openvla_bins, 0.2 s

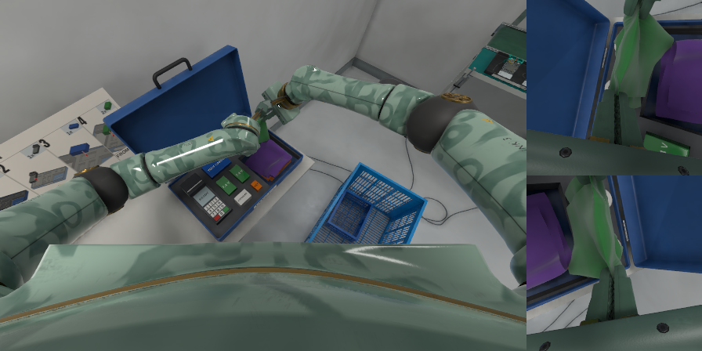R 4 -197 688, -51 16 85, -61 -76 -22, 3. L -70 -129 652, -11 -21 97, 61 76 23, 3. Base. Head 0 63. Camera 670, 0 -45 -89

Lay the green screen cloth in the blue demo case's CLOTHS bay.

133 134 131 128 128 128 13 133 134 131 128 128 128 0 128 128 128 128 128
